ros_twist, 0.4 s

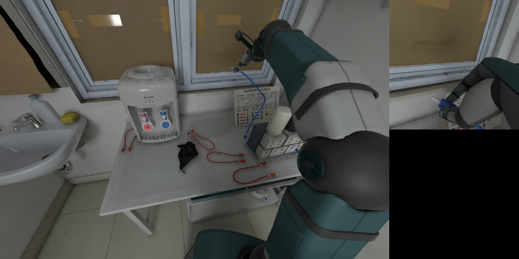R 676 123 1212, 37 45 -82, 90 -39 20, 3, tips 16 34 124, 16 58 125, 7 45 63. Base. Camera 22 190 1397, 73 15 -66, 20 -98 0

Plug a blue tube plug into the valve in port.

twist: {linear: {x: 0.000, y: 0.000, z: 0.000}, angular: {x: 0.00, y: 0.00, z: 0.00}}
gripper: {position: 0.000}
thumb: {thumb_x: 0.000, thumb_y: 0.000, thumb_z: 0.000}
index: {index_x: 0.000, index_y: 0.000, index_z: 0.000}
middle: {middle_x: 0.000, middle_y: 0.000, middle_z: 0.000}
cmd_vel: {linear: {x: 0.000, y: 0.000}, angular: {z: 0.000}}
